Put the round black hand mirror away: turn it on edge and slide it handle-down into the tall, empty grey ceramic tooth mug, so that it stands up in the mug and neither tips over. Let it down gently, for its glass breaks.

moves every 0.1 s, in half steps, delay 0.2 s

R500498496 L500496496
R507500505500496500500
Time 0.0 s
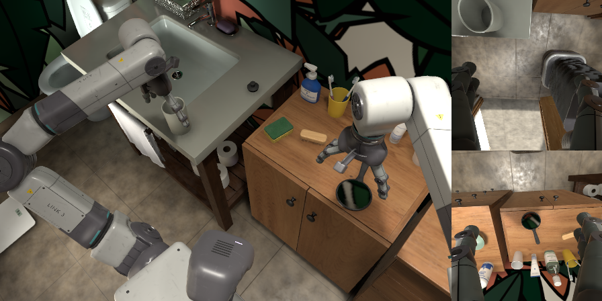C557 R549673345500600500428500569126t500425646i512574647m488574647e567638255 L438681408500600500572500431126t500575645i512426647m488426647e367641345

R518506520500490500500
R530522533500482500500 L501498498
R538542542500478500500
R542564546502478501500
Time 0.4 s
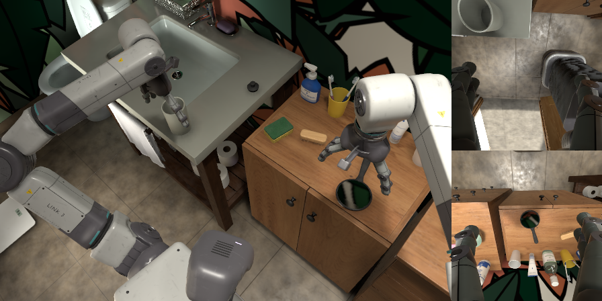C557 R551675348500600500424500565126t500425646i512574647m488574647e567639257 L438681407500600500572500431126t500575645i512426647m488426647e367641345

R542582546502478501500
R541592543501478498500
R538598542501478498500
R533602538502480501500
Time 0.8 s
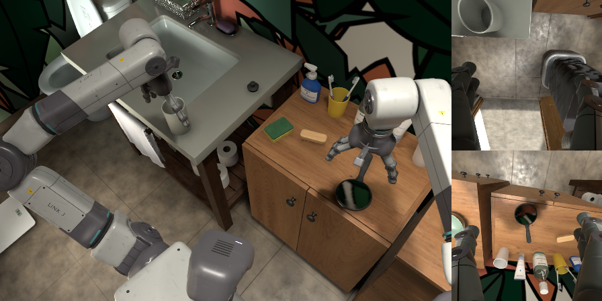C557 R560690359499600499414500552126t500425646i512574647m488574647e570646265 L438681408500600500572500431126t500575645i512426647m488426647e367641345

R532604534502482501500
R529606530503482499500e510550536
R527606530501482498500e506552534
R524606526501482498500e505556536
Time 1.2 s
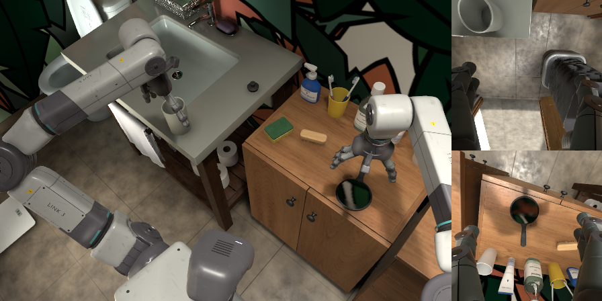C557 R567713367499600500408500539126t500425646i512574647m488574647e574657272 L438681408500600500572500431126t500575645i512426647m488426647e367641345

R521608523502482501500e507560533
R520608520502482501500
R518610515503482499500 L500494496
R511602511501484498500
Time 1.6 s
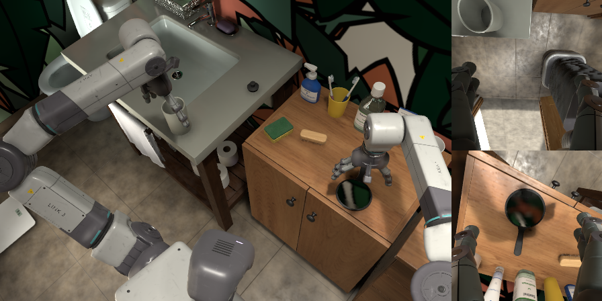C557 R573737374500600500403500526126t500425646i512574647m488574647e575668279 L438681408500600500572500431126t500575645i512426647m488426647e367642345

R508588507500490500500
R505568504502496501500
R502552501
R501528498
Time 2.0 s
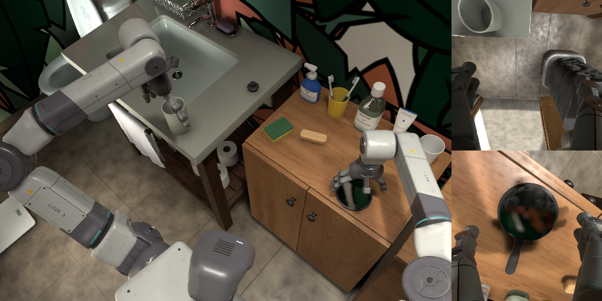C557 R575758377500600500401500516126t500425646i512574647m488574647e576680283 L438681408500600500572500431126t500575645i512426647m488426647e367642345

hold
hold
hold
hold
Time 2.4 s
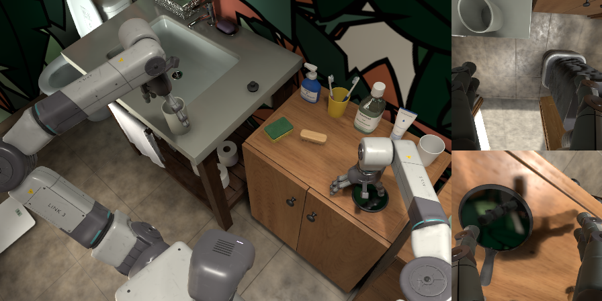C557 R575764377500600500401500516126t500425646i512574647m488574647e576684284 L438681408500600500572500431126t500575645i512426647m488426647e367642345

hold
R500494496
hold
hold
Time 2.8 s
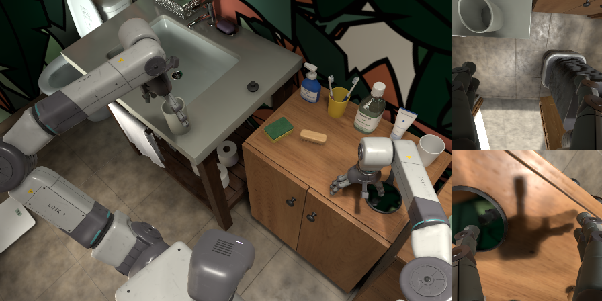C557 R575764377500600500401500516126t500425646i512574647m488574647e576684284 L438681408500600500572500431126t500575645i512426647m488426647e367642345

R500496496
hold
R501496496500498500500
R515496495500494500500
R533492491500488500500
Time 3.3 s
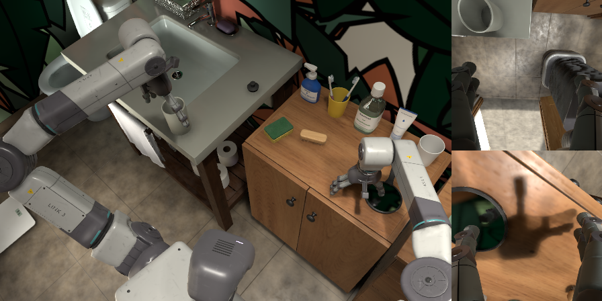C557 R575763377500600500401500516126t500425646i512574647m488574647e577684284 L438681408500600500572500431126t500575645i512426647m488426647e367642345

R556486489500480500500
R570482486500474500500
R572484485500472500500
R570490486500470500500
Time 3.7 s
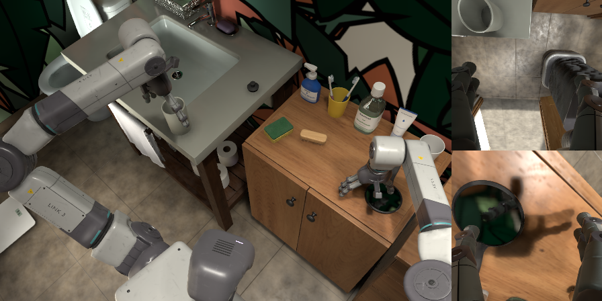C557 R584761376500600500400500505126t500425646i512574647m488574647e578685283 L438681408500600500572500431126t500575645i512426647m488426647e367642345

R549502489501474498500
R526514493501484498500
R510512495
R501502496500498500500
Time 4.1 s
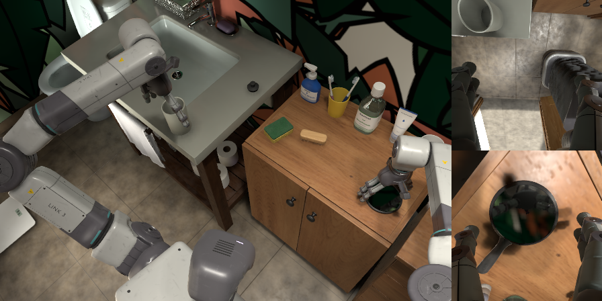C557 R596761374500600500401500485126t500425646i512574647m488574647e580687281 L438681408500600500572500431126t500575645i512426647m488426647e367642345

hold
hold
R499514497
R499530497
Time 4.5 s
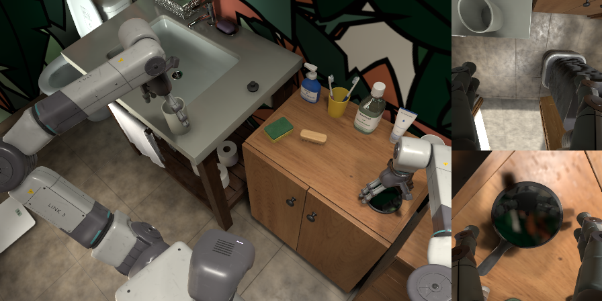C557 R597762374500600500401500483126t500425646i512574647m488574647e580688281 L438681408500600500572500431126t500575645i512426647m488426647e367642345

R499532497
R501522498
R500514496
R500508496
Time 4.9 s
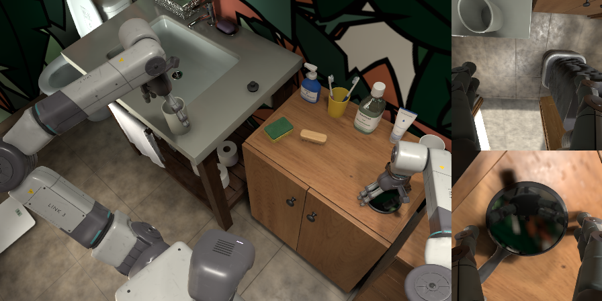C557 R597768374500600500401500483126t500425646i512574647m488574647e580691282 L438681408500600500572500431126t500575645i512426647m488426647e367642345

hold
hold
hold
Rt500506500i500494500m500494500
Rt500511500i500489500m500489500
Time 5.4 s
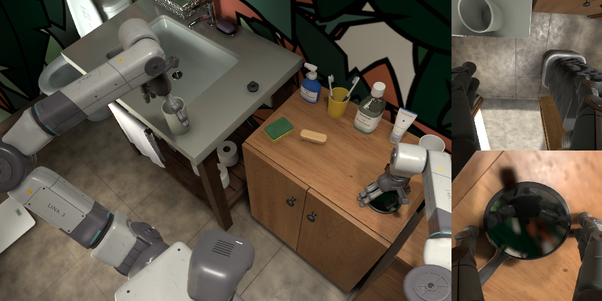C557 R597770374500600500401500483126t500425645i512574647m488574647e580692282 L438681408500600500572500431126t500575645i512426647m488426647e367642345

Rt500512500i500488500m500488500
Rt500512500i500487500m500488500
Rt500510500i500487500m500487500
Rt500508501i500499501m500489501
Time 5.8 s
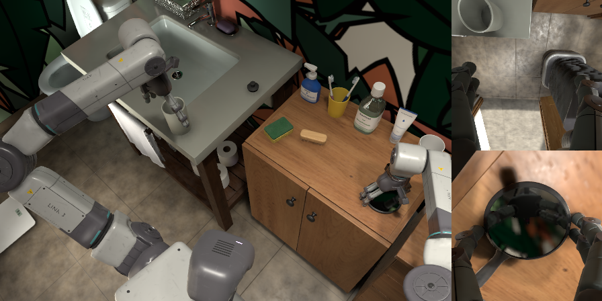C557 R597770374500600500401500483114t500433645i512565646m488565646e580692282 L438681408500600500572500431126t500575645i512426647m488426647e367642345

Rt500504503i500493502m500494502
Rt500514505i500486503m500488503
Rt500523504i500479503m500481503
R500504496i500481502m500482502
Rt500525501i500479501m500480501
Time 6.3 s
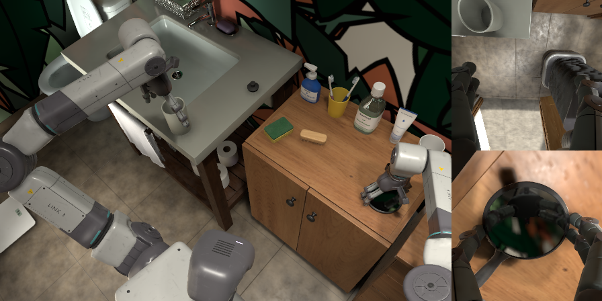C557 R597769374500600500401500483108t500435646i512561647m488561647e580692282 L438681408500600500572500431126t500575645i512426647m488426647e367642345

hold
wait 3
R496488499 L508496495503502497500t500494500i500506500m500506500e499504513
R492472499 L518494492505502493500t500489500i500511500m500511500e493514519
R486450503501502503500 L528494489506504489500t500488500i500512500m500512500e491522524
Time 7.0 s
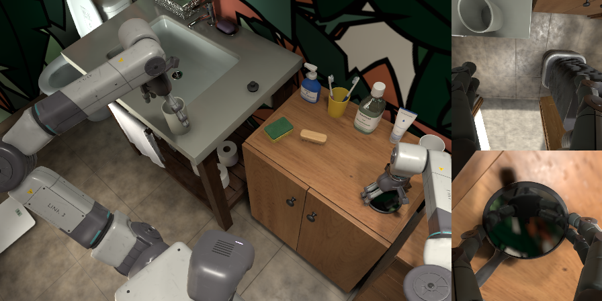C557 R597769374500600500401500483107t500436646i512560647m488560647e580692282 L438681408500600500572500431126t500575645i512426647m488426647e367642345

R481436504502508507500 L534494485508506486500t500490500i500511500m500511500e492522521
R481422506503516514500 L543490482511508483500t500493500i500511500m500511500e495514513
R479412505504522523500 L548490480511508483500t500495500i500511500m500511500
R478408507506526530500 L551490479511506483500t500495500i500511500m500511500
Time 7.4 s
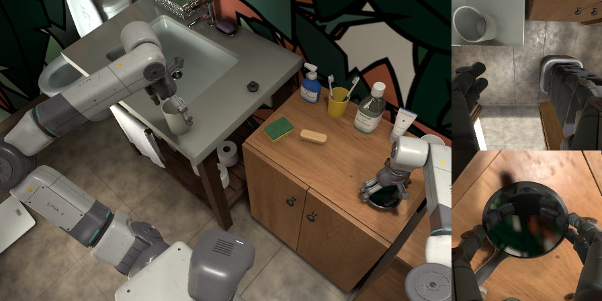C557 R594761375497600500401497486106t500436646i512560647m488560647e579688282 L444681406507600504570498429106t500562646i512439647m488439647e364646348

R476408508505528532500 L550492481512506481500t500494500i500511500m500511500
R473406509504530534500 L550490481512508481500t500492500i500511500m500511500
R472410506504530534500 L548490480509508482500t500492500i500511500m500511500
R474414505507530533500 L550490481509506482500t500491500i500512500m500512500
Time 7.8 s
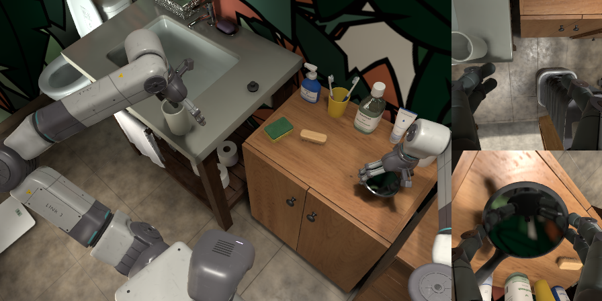C557 R589742377478597506403478504106t500436646i512560647m488559647e579685282 L455679403520597512566495425086t500555646i512452647m488452647e363648348

R476416506507530533500 L550490481511506483500t500491500i500512500m500512500
R474420505507530533500 L550490481511508483500t500491500i500505500m500505500
R474422505506530534500e509492488 L550490481509508482500t500491500i500506500m500506500
R474426505506530534500 L548490480509508482500t500489500
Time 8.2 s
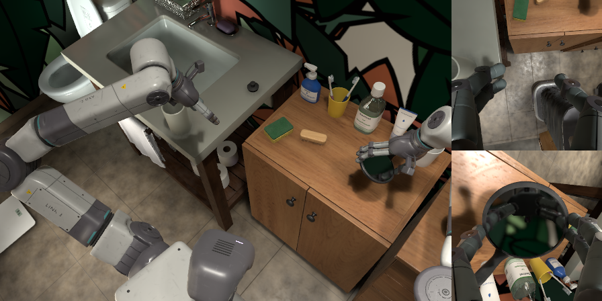C557 R583724380457589516414455524106t500436646i512560647m488559647e580683280 L467677400533593518561493421062t500545646i512466647m488466647e363649349

R473430505505530532500 L549490478511508483500t500496500i500501500m500501500
R473432505505530532500 L551490479511508483500t500493498i500508498m500508498
R474438505506530534500 L550490481511506483500t500497500i500501500m500501500
R476442506506532534500 L550492481510506480500t500495499i500504499m500504499
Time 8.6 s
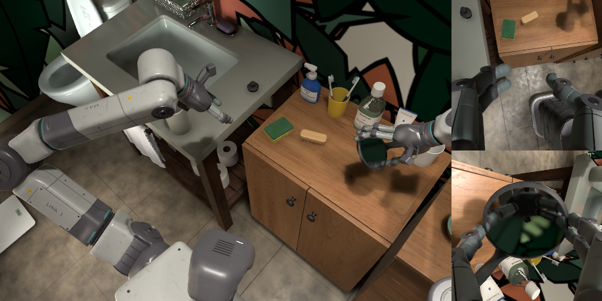C557 R577708382442576531435435539106t500436646i512560647m488559647e584681274 L478676397546586522555492417047t500534646i512471647m488471647e363649351

R477446504507530533500 L550490481510508480500t500487497i500508498m500508498
R475448503507530533500 L550490481512508481500t500498500i500498500m500498500e514486503
R473452505506530534500 L550492481512508481500e515482499
R475458503506530534500 L549492482512508481500
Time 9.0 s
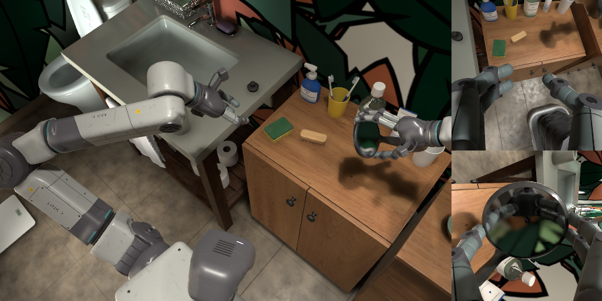C557 R572696384435559547463421548106t500436646i512560647m488559647e589682266 L489674393558578525550491414035t500528645i512476646m488476646e364649352

R474464505506530534500 L551492483512508481500
R474466505507530533500 L551494485512508481500
R474472505505530532500 L551494485512508479500
R473474505507530533500 L551494485513508477500
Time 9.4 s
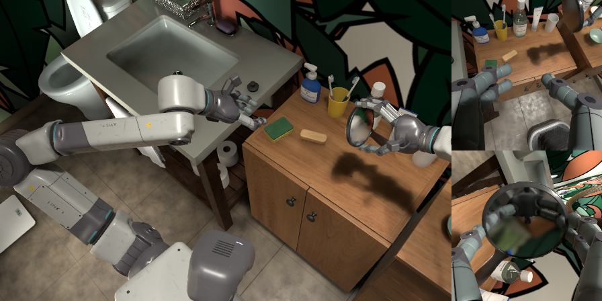C557 R566686386435540564496413550106t500436646i512560647m488559647e594685257 L501673390569567528544493410039t500529645i512472646m488472646e367645351

R473478505507530533500 L550496487513508477500e526474495
R475484503505530532500 L547496490512508479500e527478502
R479488505505528527500 L543498493512508479500e527484513
R479494505505524527500 L540500491512510481500e520508542
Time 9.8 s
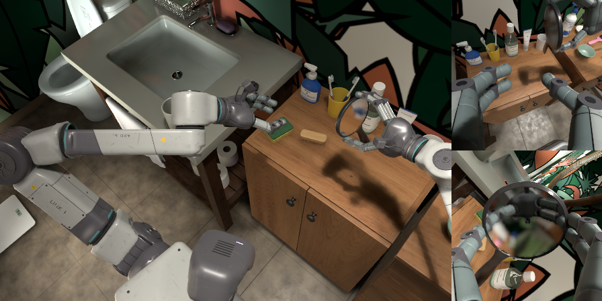C557 R561681389444523580528415544106t500436646i512560647m488559647e597689249 L512672388580552530538495407040t500529645i512472646m488472646e371640349

R477496504505524526500 L536504490511510483500e516544581
R476500506505524526500 L534502496509508482500e516572604
R478500507506522524500 L532500501508506484500e521572598
R481502504504520523500 L529498502506504489500e527554575
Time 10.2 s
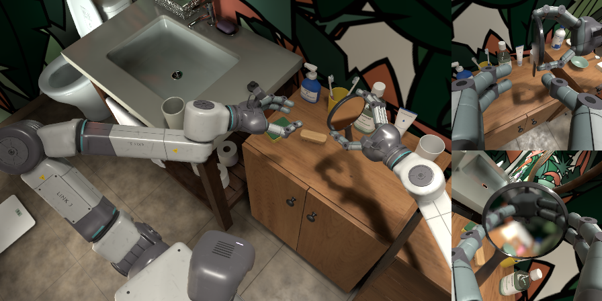C557 R557680390457510590553422534106t500436646i512560647m488559647e598692246 L522672386588539528531499405040t500529645i512472646m488472646e374642357

R485502501504516517500 L523500500e527530547
R490500498502512511500 L516500497e524512528
L508498497e515504516
L501496498501500498500e508500507
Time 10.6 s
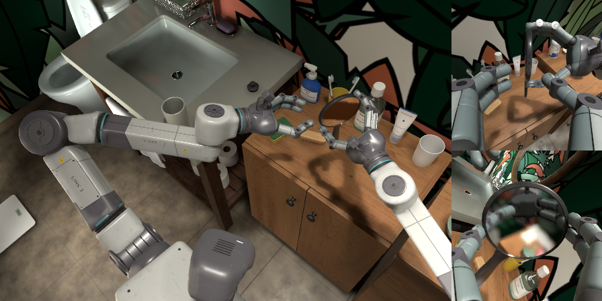C557 R553681392470501595569431522106t500436646i512560647m488559647e598693246 L528673387591532527528500404040t500529645i512472646m488472646e378653372

Le507500505
hold
R499496497
hold
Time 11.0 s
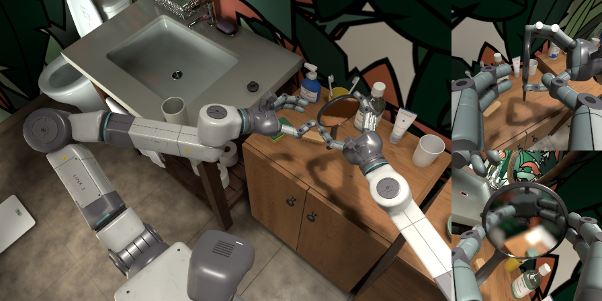C557 R553681392472500596571433521106t500436646i512560647m488559647e598692246 L529673387591531527528500404040t500529645i512472646m488472646e379654374

hold
L498494495
L498492495
hold
hold
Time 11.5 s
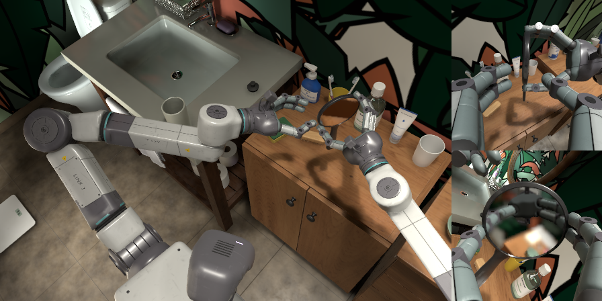C557 R553681392472501596571433521106t500436646i512560647m488559647e598692246 L529673387591531527528500404040t500529645i512472646m488472646e379654374

hold
L518504505t500495500i500504500m500504500
L537512510e546510537
L551518513t500495500i500504500m500504500e557524552
L552518515t500495500i500504500m500504500e560528551
